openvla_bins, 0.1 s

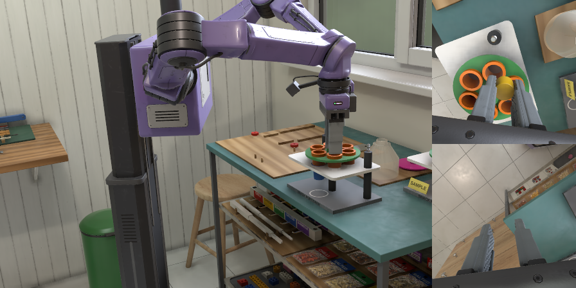R 263 3 1167, 6 95 29, 3 -29 96, 32. L 358 -65 1557, 7 95 30, 99 -3 -11, 24. Base. Camera 634, -7 -95 -30

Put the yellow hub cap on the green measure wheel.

128 128 128 128 128 128 86 124 135 120 128 128 128 1 128 128 128
